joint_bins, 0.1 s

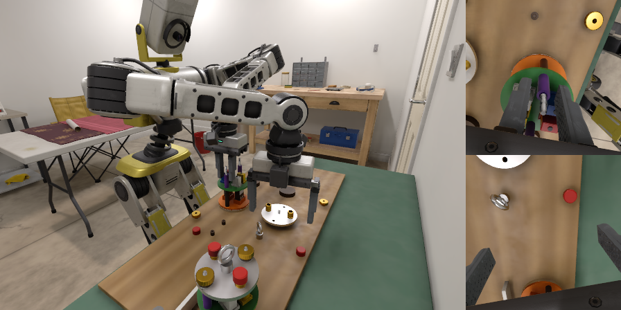R joints 98 28 -106 71 -79 81 -60, 546 -172 131, 0 0 -100, 98 20 0, 110. L joints 106 -3 -108 94 -75 71 4, 346 -86 128, 0 0 -100, -100 -4 0, 27. Torso joints 376. Base. Camera 704 -578 424, -52 77 -36, 83 55 -2

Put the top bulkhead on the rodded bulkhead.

126 121 128 133 126 125 142 255 128 128 128 128 128 128 128 62 128 128 128 128
